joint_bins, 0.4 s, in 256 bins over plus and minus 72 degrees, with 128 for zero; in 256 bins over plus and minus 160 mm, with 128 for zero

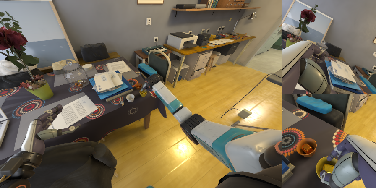R joints 30 23 -16 84 10 -71 88, 651 -265 63, 38 44 -82, 48 -85 -23, 8, tips 15 29 121, 15 72 122, 7 33 73, -8 28 68, -17 31 60. L joints -21 24 4 143 25 -29 67, 418 159 253, 57 -76 -30, -82 -50 -28, 93, tips 15 10 122, 21 -103 119, 4 -105 123, -13 -106 119, -28 -102 98. Torso joints 417. Camera 121 -31 569, 67 -27 -69, -38 -93 0

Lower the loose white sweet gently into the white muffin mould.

118 122 121 157 105 114 148 40 128 125 128 127 129 129 128 129 135 127 130 135 127 128 135 128 128 128 128 128 128 128 255 128 128 128 128 128 128 128 128 128 128 128 128 128 128 128 128
